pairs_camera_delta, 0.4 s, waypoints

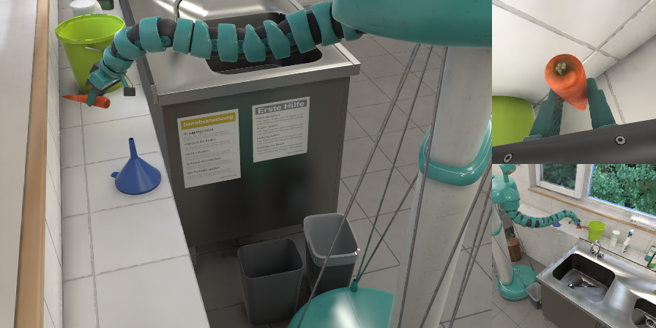R -435 -186 1568, -54 55 64, -42 48 -77, 28. Camera 1698, -2 -81 -59

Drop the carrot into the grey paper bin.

position x=+149 y=+5 z=-28 rotation rx=+3.9 ry=+20.1 rz=+10.2 grip=-28
